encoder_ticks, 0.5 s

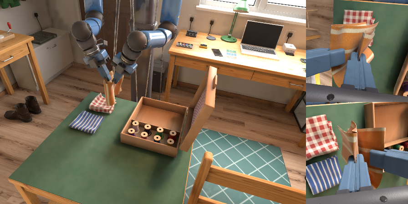R joints -20 4 100 24 -97 21, 421 -3 977, -3 44 -90, -6 90 44, 2. L joints -10 1 103 27 -101 12, 420 39 977, -3 -44 -90, 6 90 -44, 2. Torso joints 824. Base. Camera 1122 377 1465, -77 -17 -62, -28 96 8
1815,2099,3187,2324,948,2288,2,1939,2063,3221,2360,903,2183,2,824,0,0,2048

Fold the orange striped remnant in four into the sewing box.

1800,2102,3180,2330,962,2301,3,1956,2057,3230,2352,893,2174,3,824,0,0,2048
